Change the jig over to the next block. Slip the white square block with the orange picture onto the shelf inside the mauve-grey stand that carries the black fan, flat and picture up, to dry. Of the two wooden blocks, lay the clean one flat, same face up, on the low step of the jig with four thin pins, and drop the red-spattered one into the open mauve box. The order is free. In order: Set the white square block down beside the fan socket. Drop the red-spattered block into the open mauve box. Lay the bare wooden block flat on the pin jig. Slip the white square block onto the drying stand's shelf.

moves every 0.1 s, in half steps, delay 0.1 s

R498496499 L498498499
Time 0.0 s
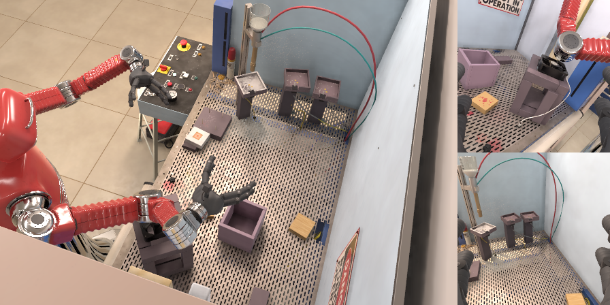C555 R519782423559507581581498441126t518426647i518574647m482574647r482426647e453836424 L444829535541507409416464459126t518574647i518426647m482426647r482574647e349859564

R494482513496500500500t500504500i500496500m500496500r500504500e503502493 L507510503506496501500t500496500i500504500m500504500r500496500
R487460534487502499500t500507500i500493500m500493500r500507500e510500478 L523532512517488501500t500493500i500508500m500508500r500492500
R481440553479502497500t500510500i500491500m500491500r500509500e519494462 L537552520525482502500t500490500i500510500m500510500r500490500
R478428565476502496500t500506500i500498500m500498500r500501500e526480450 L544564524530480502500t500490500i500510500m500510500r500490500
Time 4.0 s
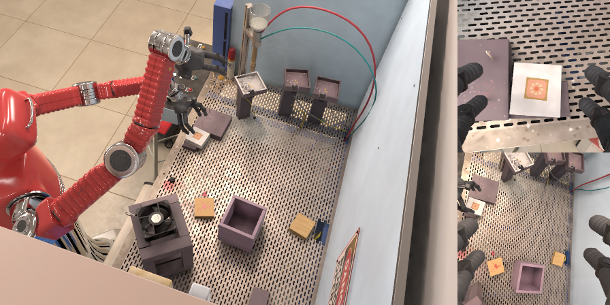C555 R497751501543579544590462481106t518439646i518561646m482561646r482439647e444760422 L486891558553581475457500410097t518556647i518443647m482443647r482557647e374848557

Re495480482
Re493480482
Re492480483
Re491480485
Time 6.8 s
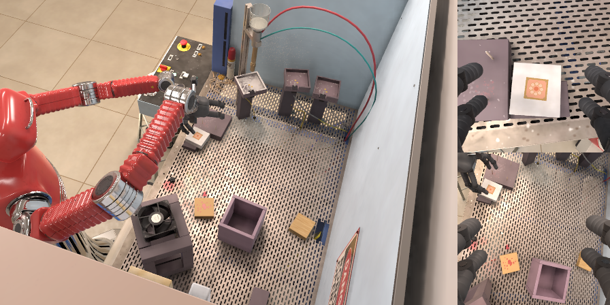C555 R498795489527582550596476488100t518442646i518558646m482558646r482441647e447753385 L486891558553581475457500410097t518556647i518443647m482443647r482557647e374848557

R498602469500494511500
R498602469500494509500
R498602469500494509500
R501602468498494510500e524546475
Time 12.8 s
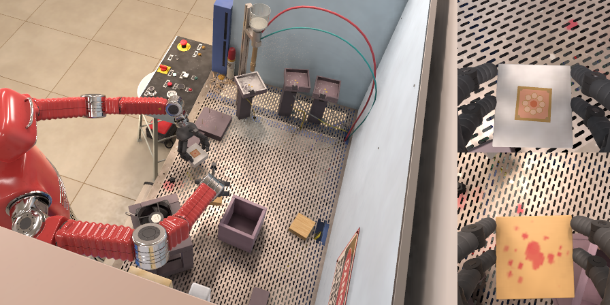C555 R511873464505587550600500490070t518457647i518543646m482546647r482454647e463794371 L488901517537581455423501437070t518543647i518457647m482454646r482547647e384853543

R587486442507526499500m500485499r500514499e498516480 L494508399500532500500
R591492442508528497500e501518487 L494506399500532500500m500514499r500485499
R586500444505528498500m500485499r500515499e501520494 L492512403500530500500
R578506447505526498500m500484499e503522499 L494518414500526500500m500515499r500484499
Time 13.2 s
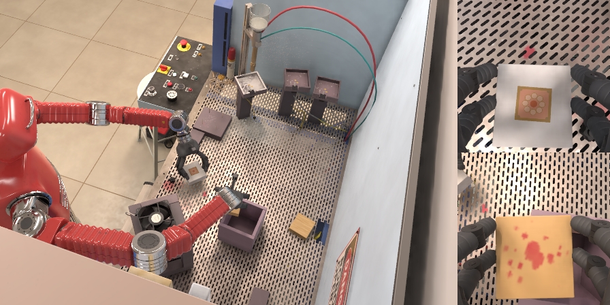C555 R528871453514584552596500473070t518457647i518543646m482546647r482454647e463797368 L487903498527581448411500454070t518543647i518457647m482454646r482546647e388853536

R553524464503516497500r500516499e504528502 L494530443500518500500r500483499
R528534482503508497500m500483499e504526506 L497534472m500516499
R507526494501504498500r500517499 L499524493500502500500r500482499
Rm500482499 Lr500482498
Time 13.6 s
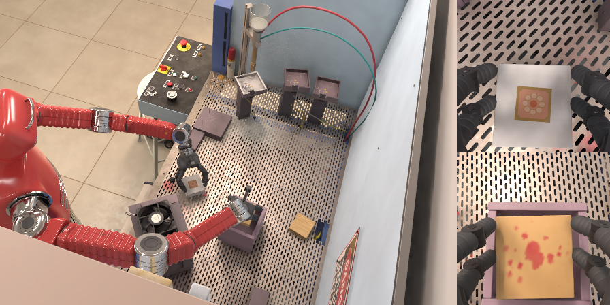C555 R538877447520583552593500464070t518457647i518543646m482546647r482454647e464802368 L487910488522581446407500463070t518543647i518457647m482454646r482546647e392854528

Rm500482498r500518498 Lm500517499r500481498
Rm500481498
Rr500519498 Lm500518498r500481498
Rm500480498 Lm500519498r500480498
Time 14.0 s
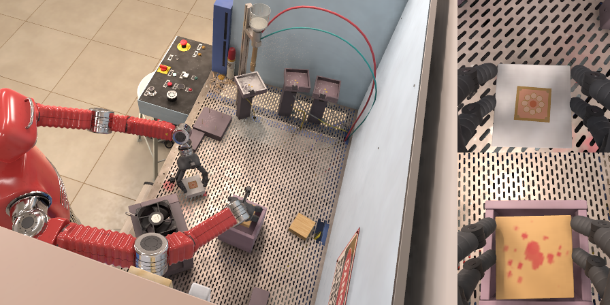C555 R538878447521583552593500463070t518457647i518543646m482546647r482454646e464803368 L487910488522581446407500463070t518543647i518457647m482454647r482546646e392854527

R497496501 L497496501
R497494503r500520498 Lm500520498
Rm500479497r500521498 Lr500479498
Rm500478497 Lm500521498
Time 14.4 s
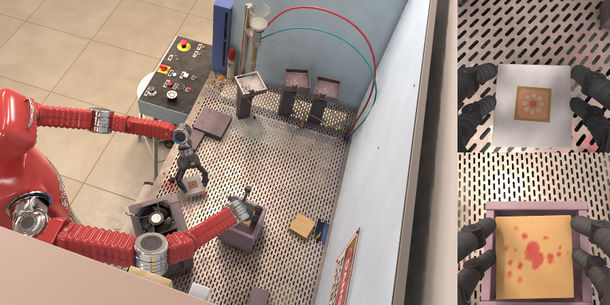C555 R538877447521583552593500463070t518457647i518543646m482546647r482454646e464802368 L487910488522581446407500463070t518543647i518457647m482454647r482546646e392854527

Rr500522498 Lr500478498
Rm500478497 Lm500522498
R498504499m500477497r500523498 L500496496500504500500m500522497
R498516499 L506496485500512500500m500523497r500477497
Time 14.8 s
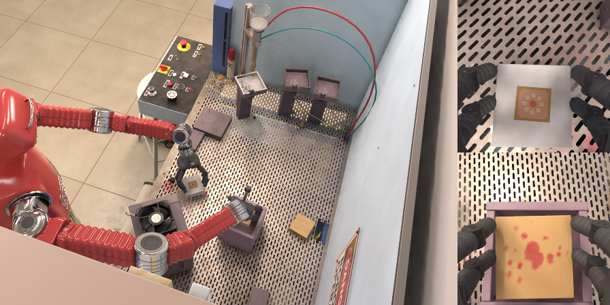C555 R538877447521583552593500463070t518457647i518543646m482545646r482454646e464802368 L487910488522581446407500464070t518543647i518457647m482454647r482545647e392854527

R500524500r500524497 L512500481500516500500
R501522498m500476497 L510510482500514500500m500524497r500476497
R500516500r500525497 L504514491500508500500
L500516496m500525497
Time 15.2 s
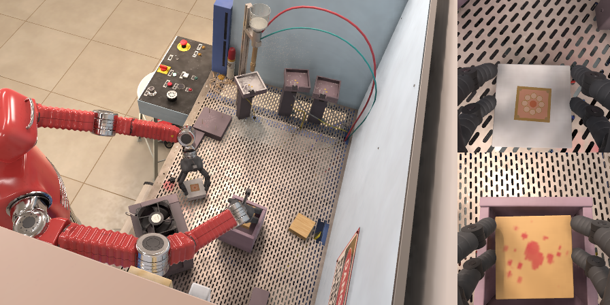C555 R538883447521583552593500463070t518457647i518543646m482545646r482454647e464805369 L489912485516581443404500473070t518543647i518457647m482454646r482545646e398849521

Rt500496500i500504500m500480498r500521498 L498510499t500504500i500496500m500521498r500479498
Rt500492500i500508500m500484499r500517499 Lt500508500i500492500m500517499r500483499
Rt500490500i500511500m500488500r500513500 L498498499t500511500i500489500m500512500r500488500
Rt500489499i500511500m500494501r500507501 Lt500511500i500489500m500507501r500493501
